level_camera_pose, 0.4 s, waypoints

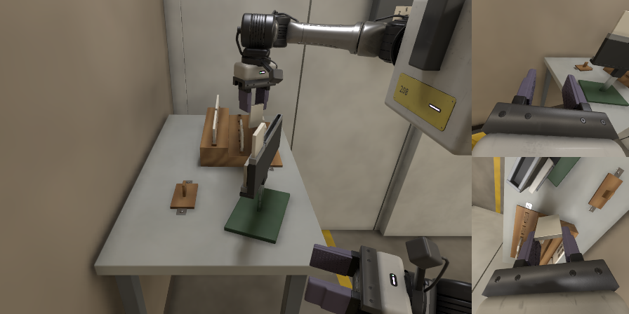R 49 251 703, -2 100 -3, -84 -3 -54, 39. L 119 331 260, -94 -1 33, 33 0 94, 48. Base. Camera 474, 1 50 87, 100 -2 0
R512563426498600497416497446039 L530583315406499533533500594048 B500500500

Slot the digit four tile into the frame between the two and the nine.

R509560403498600495457495410029
